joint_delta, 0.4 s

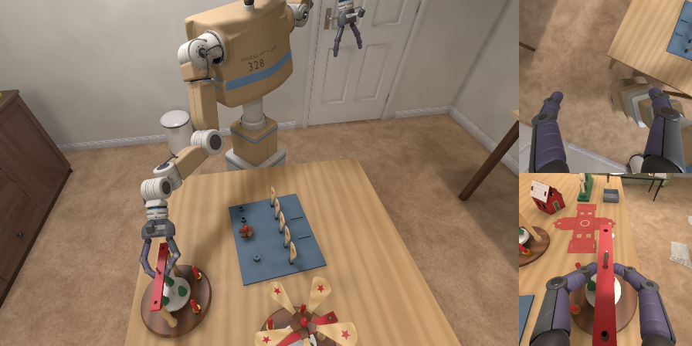R joints 25 15 78 79 -23 -53 69, 365 -767 195, 61 -55 -57, -66 -75 1, 18, tips 0 -18 145, 0 16 146. L joints 6 136 26 144 -46 30 -109, 290 301 459, 33 -11 -94, -23 -97 3, 126, tips 0 75 146, 0 -74 147. Torso joints 600. Base. Camera 811 -807 920, -49 50 -71, 74 67 -3

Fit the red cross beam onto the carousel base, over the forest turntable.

R494500502481503520494485t500520491i500469484 B500500500
